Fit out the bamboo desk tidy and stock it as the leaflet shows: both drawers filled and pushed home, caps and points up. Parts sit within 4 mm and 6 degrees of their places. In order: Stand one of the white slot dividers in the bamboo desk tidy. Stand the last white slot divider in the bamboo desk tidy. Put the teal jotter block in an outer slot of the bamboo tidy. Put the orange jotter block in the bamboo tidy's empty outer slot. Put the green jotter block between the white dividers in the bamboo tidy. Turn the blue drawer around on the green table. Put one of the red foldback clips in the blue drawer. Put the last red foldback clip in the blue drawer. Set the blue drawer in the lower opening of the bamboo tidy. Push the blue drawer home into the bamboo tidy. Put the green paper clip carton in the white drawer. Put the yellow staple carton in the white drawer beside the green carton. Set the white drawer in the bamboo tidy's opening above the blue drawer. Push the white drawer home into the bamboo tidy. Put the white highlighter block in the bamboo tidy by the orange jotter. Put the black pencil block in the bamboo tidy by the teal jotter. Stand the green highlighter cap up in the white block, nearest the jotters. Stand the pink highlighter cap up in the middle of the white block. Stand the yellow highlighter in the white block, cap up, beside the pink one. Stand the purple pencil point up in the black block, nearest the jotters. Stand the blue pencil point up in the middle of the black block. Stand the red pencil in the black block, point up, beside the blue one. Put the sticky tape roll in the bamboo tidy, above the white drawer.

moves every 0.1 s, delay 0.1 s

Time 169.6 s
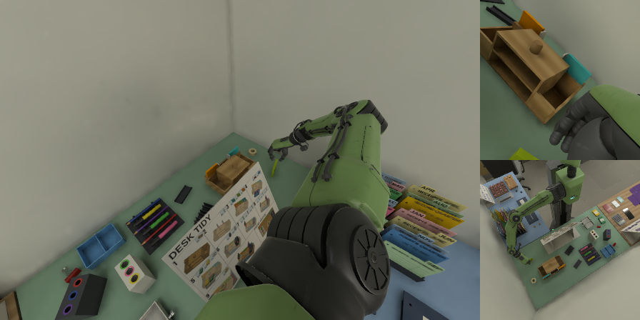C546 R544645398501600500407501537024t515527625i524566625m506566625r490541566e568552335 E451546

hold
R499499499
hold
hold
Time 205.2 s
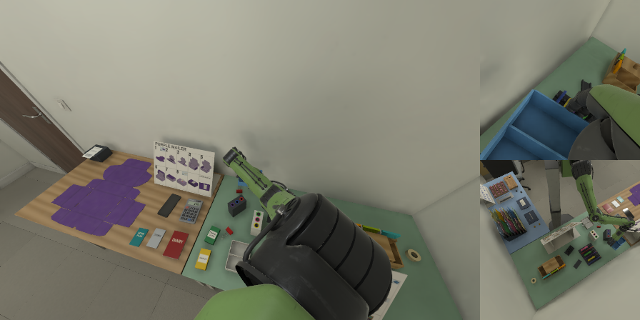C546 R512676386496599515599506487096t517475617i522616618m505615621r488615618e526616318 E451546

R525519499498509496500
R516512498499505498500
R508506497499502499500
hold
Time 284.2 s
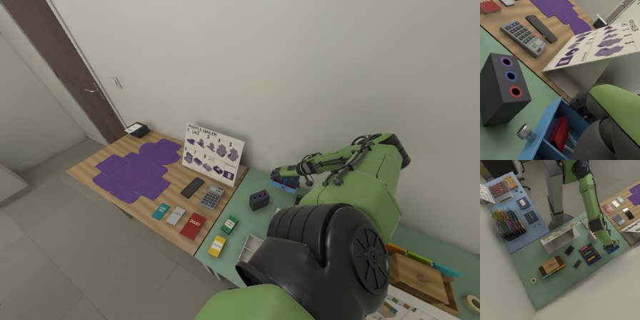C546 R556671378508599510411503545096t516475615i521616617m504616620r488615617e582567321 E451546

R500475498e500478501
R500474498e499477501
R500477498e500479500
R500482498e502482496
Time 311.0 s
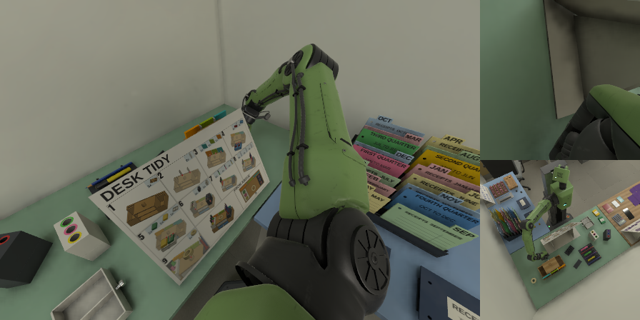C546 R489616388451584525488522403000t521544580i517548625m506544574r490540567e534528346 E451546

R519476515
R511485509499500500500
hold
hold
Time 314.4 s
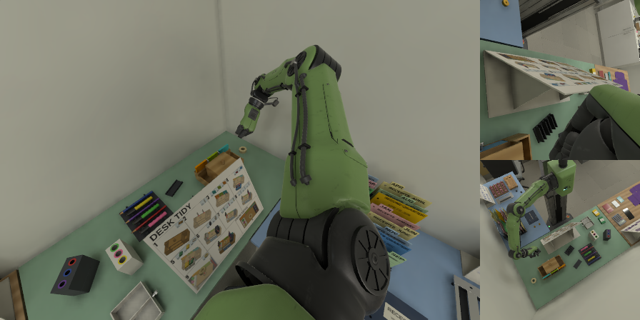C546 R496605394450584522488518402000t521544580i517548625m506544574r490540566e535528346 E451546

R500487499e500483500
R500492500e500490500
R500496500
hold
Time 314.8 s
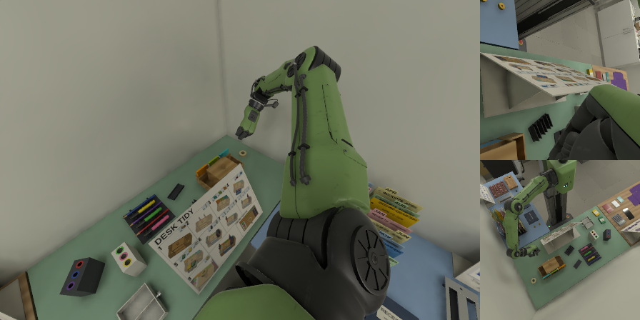C546 R496607394450584522488519403000t521544580i517548625m506544574r490540566e536528346 E451546

hold
hold
hold
Rt500500505i499506502
Rt499495525i498523504
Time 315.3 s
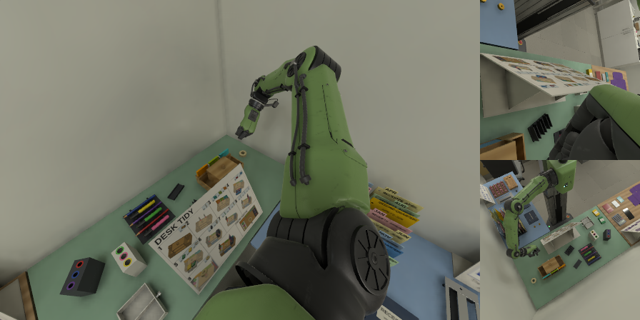C546 R496606394450584522488519403000t521544580i517548625m506544574r490540566e536528346 E451546

Rt496473542i498537504
Rt495449537i499546500
Rt496452519i500540495
Rt498468502
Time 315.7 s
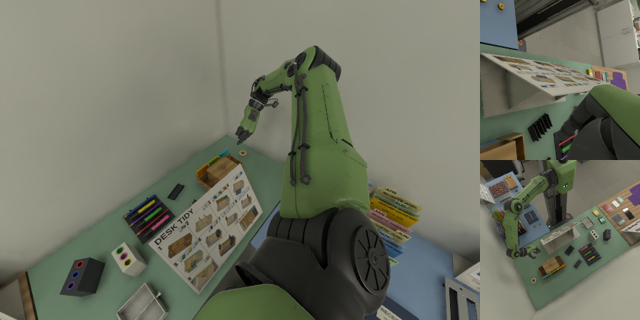C546 R496606394450584522488519403041t516510625i515588628m506544574r490540566e536528346 E451546

Rt499487497
hold
Rt500497499
B496500500
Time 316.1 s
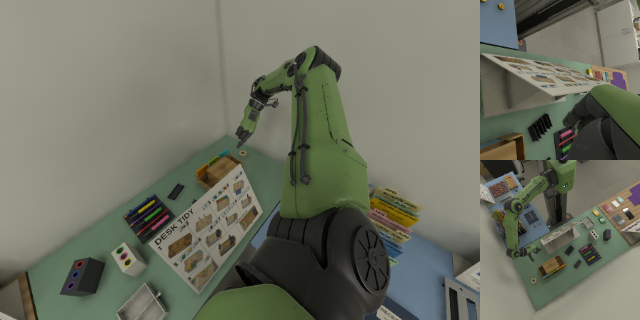C546 R496606394450584522488519403069t515489623i515602625m506544574r490540566e536528346 E451546

B483500500
B468500500
B459500500
B460500500
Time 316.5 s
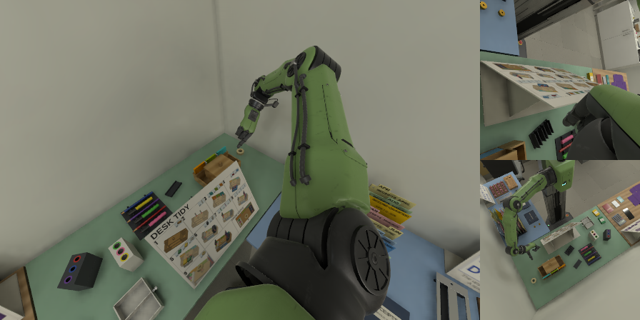C546 R497607393451584522488518402071t515487623i515602625m506544574r490540566e537528344 E451546

B469500500
B485500500
B498500504
B502500511
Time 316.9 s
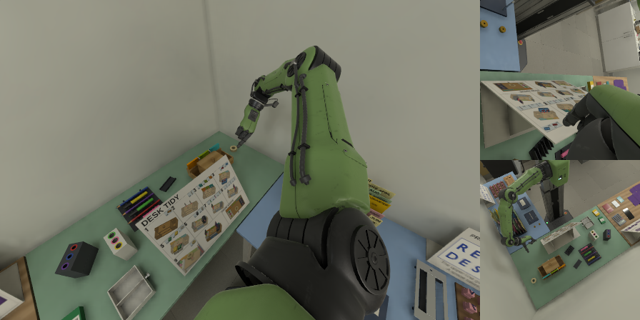C546 R496606394450584523488519403071t515487623i515602625m506544574r490540566e534528347 E451546

B501500520
B500500529
R501498497 B500500537
B500500544
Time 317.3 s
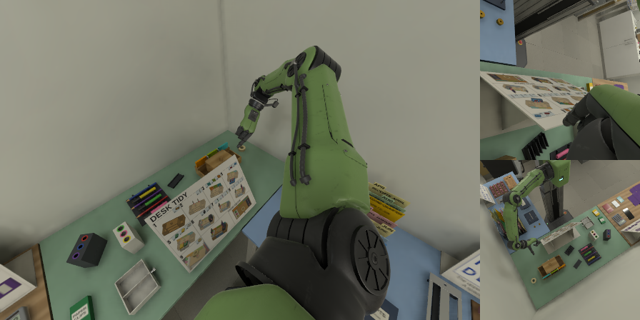C546 R496606394450584522488519402071t515487623i515602625m506544574r490540566e535528346 E451546

R497501501 B500500551
B500500558
R499499499 B500500564
R499498498 B500500568
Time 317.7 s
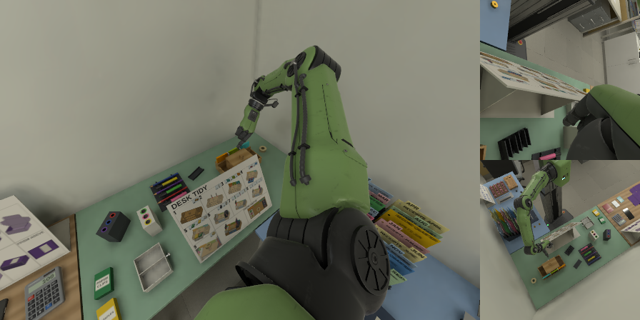C546 R496607393450584522488519402071t515487623i515602625m506544574r490540566e536528345 E451546

B500500572
B500500577
B500500579
B500500580
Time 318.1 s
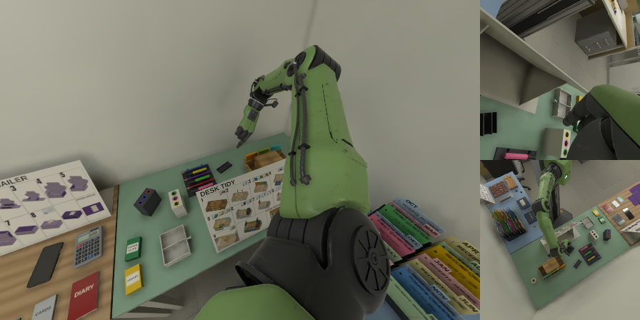C546 R495606394450584522488519402071t515487623i515602625m506544574r490540566e539528345 E451546

B500500581
B500500582
B500500581
B500500578
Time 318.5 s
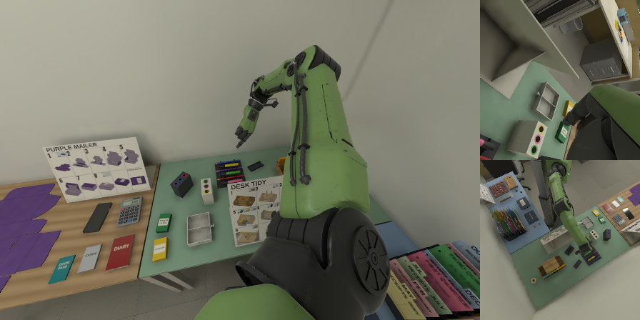C546 R495606394450584522488519402071t515487623i515603625m506544574r490540566e539528345 E451546

B500500575
B500500571
B500500567
B500500562
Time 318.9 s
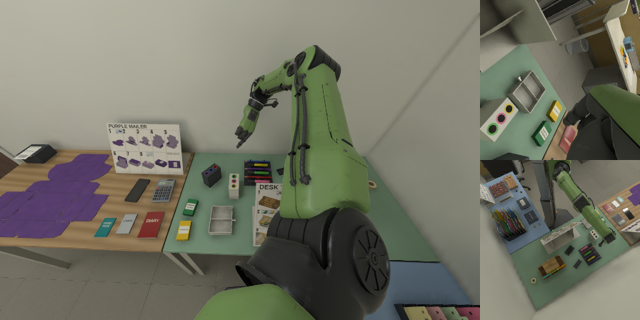C546 R496606394451584522488519402071t515487623i515603625m506544574r490540566e535528346 E451546

B500500556
B500500549
B500500541
R501500500 B500500533
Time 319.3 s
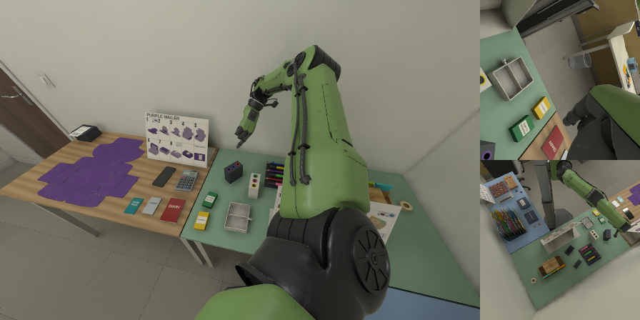C546 R496606394451584522488519403071t515487623i515603625m506544574r490540566e537528345 E451546

R502500500 B500500525
B500500517
B500500509
hold
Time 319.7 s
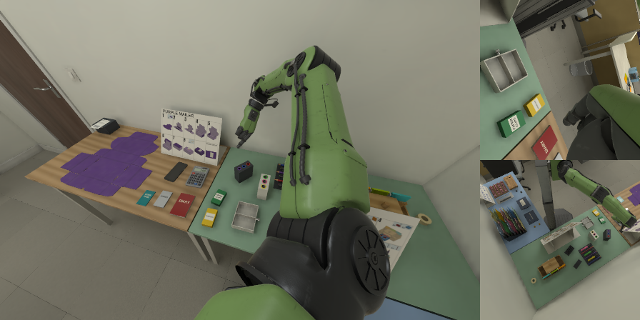C546 R496606394451584522488519403071t515487623i515603625m506544574r490540566e536528346 E451546

hold
hold
hold
hold
hold
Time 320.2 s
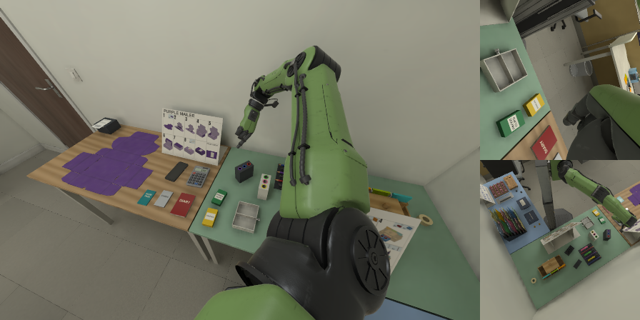C546 R496606394450584522488519403071t515487623i515603625m506544574r490540566e535528346 E451546

hold
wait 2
R490500505502508498500t500505501i500498500
R478499511504517495500t500516502i500490501
R467498514506526494500t500517501i500488500
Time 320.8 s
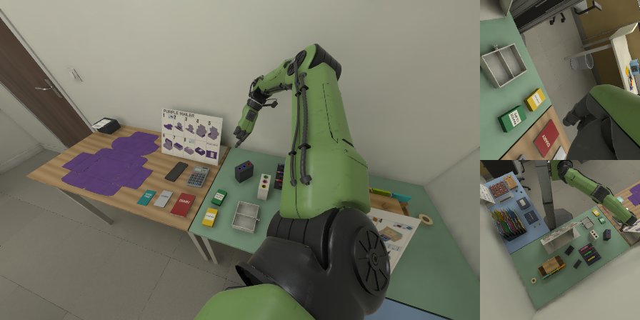C546 R493607395454584528480521404067t515490623i515601625m506544574r490540566e535527345 E451546

R461499514506534495500
R461501508504538497500t500504500i500498499
R464505502502539500500t500503500i500497500
R469509494500539503500t500501500i500498500
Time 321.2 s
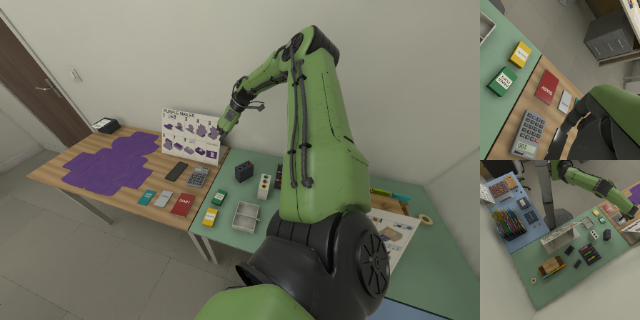C546 R480607401478584549444530423047t515505624i515590625m506544574r490540566e531520344 E451546

R473512487498539506500
R478515480496539508500t500499500
R482519472495538510500
R488523463493536511500
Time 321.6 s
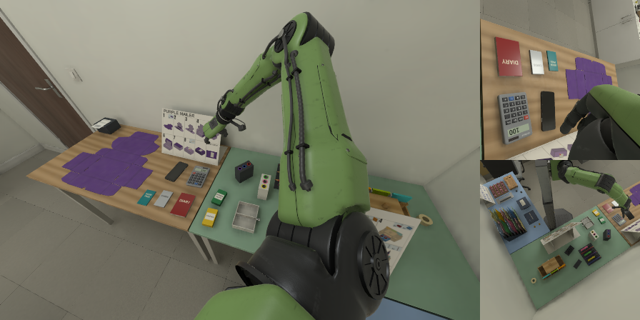C546 R468613395505586551406521474046t515506624i515588625m506544574r490540566e526516343 E451546

R493526456491535512500
R500528451489533512500
R505527449489530511500
R507520459491522508500
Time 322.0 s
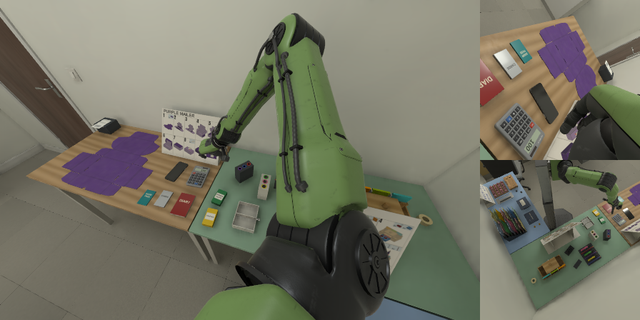C546 R466625374512594533403504523046t515505624i515588625m506544574r490540566e522516343 E451546

R505511473494514505500
R503505487
R501502497499502501500
R500501500499500500500
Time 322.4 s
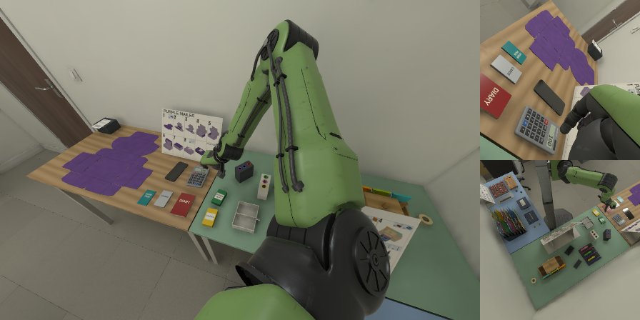C546 R468630364511596524408500540046t515505624i515588625m506544574r490540566e520518344 E451546

hold
hold
hold
R500503500e500503500
R500508500e500509500
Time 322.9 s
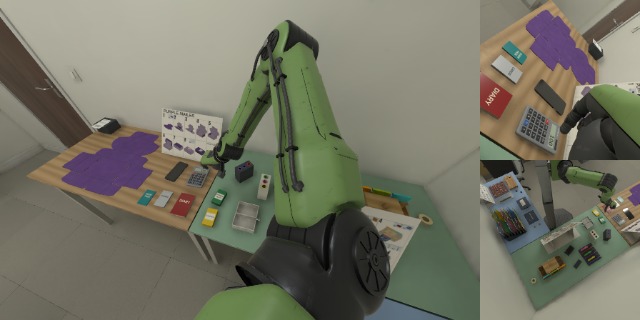C546 R468630364511597523408500540046t515505624i515588625m506544574r490540566e520518344 E451546

R500514500e500515500
R499520500e497519500
R499525500e494522500
R499528500e492523500
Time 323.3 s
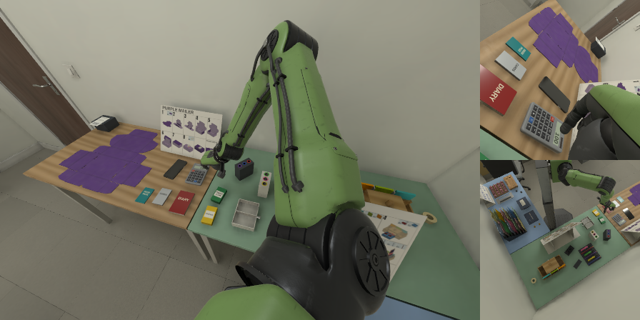C546 R468630364511597523408501540046t515505624i515588625m506544574r490540566e519517344 E451546

R500526500e495523500
R500524500e498522500
R500522500e500522500
R500522500e500521500
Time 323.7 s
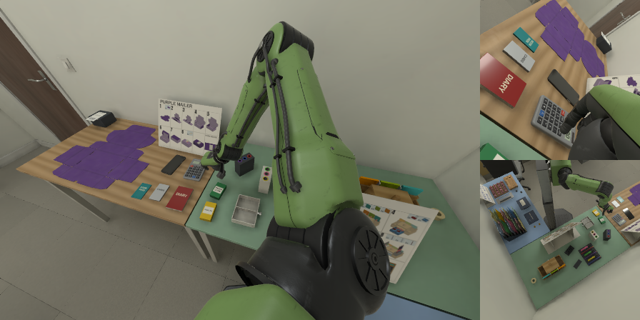C546 R468631364512597523409502541046t515505624i515588625m506544574r490540566e518517344 E451546

R500523500e499522500
R499522500e500522500
R499522500e500521500
R500524499e498522500
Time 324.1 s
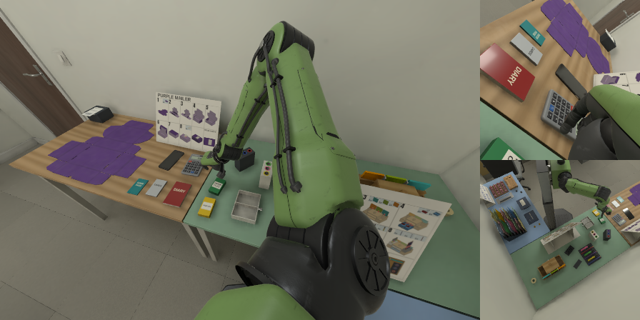C546 R468631364512597523409501541046t515505624i515588625m506544574r490540566e518517344 E451546

R500524499e498522500
R500523500e499522500
R500521500e501521500
R500518500e506520500
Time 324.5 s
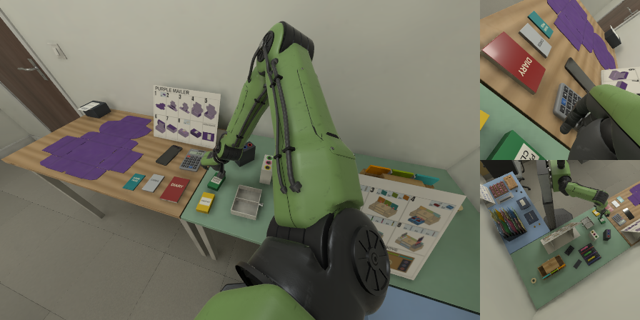C546 R468631364512597523409501541046t515505624i515588625m506544574r490540566e518517344 E451546

R500512500e506516500
R500506500e503508500
hold
hold
